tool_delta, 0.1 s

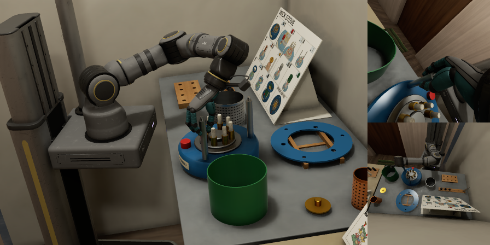R -11 584 1070, 1 100 0, -94 1 -35, 13, tips 14 25 105, 21 51 105, 5 51 106. Base. Camera 734, -5 46 89, 99 10 0

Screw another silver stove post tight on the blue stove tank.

R500499500499500439503t499499500i500502500m500501500 B500500500
